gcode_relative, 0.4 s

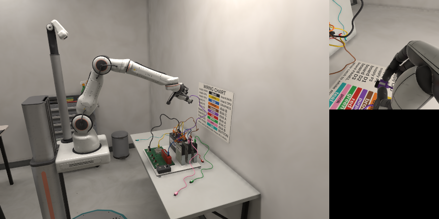R 780 34 442, 83 3 -56, -4 100 -2, 7, tips 25 45 155, 25 84 157, 9 64 89, -14 61 79, -31 59 72. Base. Camera 121 -1241 814, 33 90 -29, 94 -35 -1

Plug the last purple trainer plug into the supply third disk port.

G91 G1 X33.6 Y75.6 Z-28.1 A0.3 B-1.0 C-0.1 S0.0
